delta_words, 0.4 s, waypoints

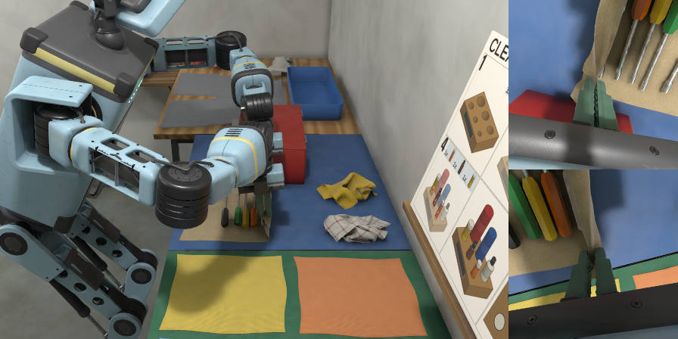R 26 702 1049, 12 99 -1, 99 -12 1, 7. L 30 701 1228, 10 100 -1, -100 10 1, 2. Base. Camera 769, 0 48 87, 100 0 0

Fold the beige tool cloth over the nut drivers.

R left 28 up 3 near 1 tipright 2 close 1 L left 28 up 3 tipright 3 close 2 B500500500
